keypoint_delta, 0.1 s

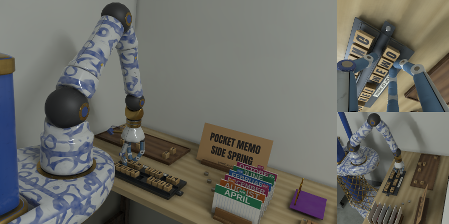R -91 574 1130, 1 100 3, 51 -4 86, 26, tips 0 -44 147, 8 5 147, -8 5 147. Base. Camera 611, 3 30 95, 99 -10 0

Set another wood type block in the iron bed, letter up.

R500500500502500504498500496t500500500i500500500m500500499 B500500500
